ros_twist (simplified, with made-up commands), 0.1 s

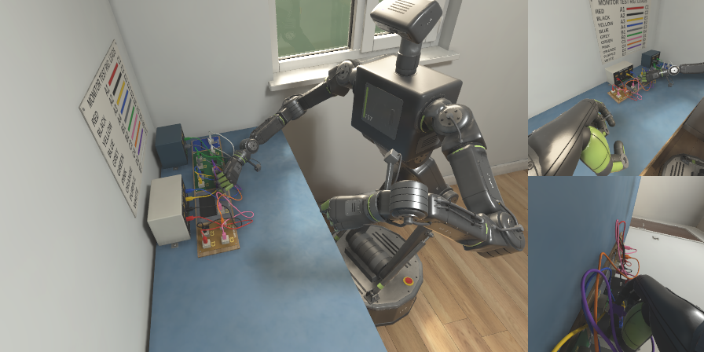R 631 -289 46, 87 -20 -45, 27 96 9, 7, tips 17 31 107, 18 61 109, 7 46 63, -10 44 55, -22 42 51. L 445 255 288, -28 -41 -87, -82 57 0, 15, tips 17 -26 106, 17 -68 108, 7 -44 74, -10 -40 66, -22 -39 60. Base. Camera 828 679 898, -30 -70 -65, -89 46 -9

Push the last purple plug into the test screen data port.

right_twist: {linear: {x: 0.013, y: -0.018, z: -0.004}, angular: {x: 0.00, y: 0.00, z: 0.00}}
right_gripper: {position: 0.000}
right_thumb: {thumb_x: 0.000, thumb_y: 0.000, thumb_z: 0.000}
right_index: {index_x: 0.000, index_y: 0.000, index_z: 0.000}
right_middle: {middle_x: 0.000, middle_y: 0.000, middle_z: 0.000}
right_ring: {ring_x: 0.000, ring_y: 0.000, ring_z: 0.000}
right_little: {little_x: 0.000, little_y: 0.000, little_z: 0.000}
left_twist: {linear: {x: 0.000, y: 0.000, z: 0.000}, angular: {x: 0.00, y: 0.00, z: 0.00}}
left_gripper: {position: 0.016}
left_thumb: {thumb_x: 0.000, thumb_y: 0.000, thumb_z: 0.000}
left_index: {index_x: 0.000, index_y: 0.000, index_z: 0.000}
left_middle: {middle_x: 0.000, middle_y: 0.000, middle_z: 0.000}
left_ring: {ring_x: 0.000, ring_y: 0.000, ring_z: 0.000}
left_little: {little_x: 0.000, little_y: 0.000, little_z: 0.000}
cmd_vel: {linear: {x: 0.000, y: 0.000}, angular: {z: 0.00}}
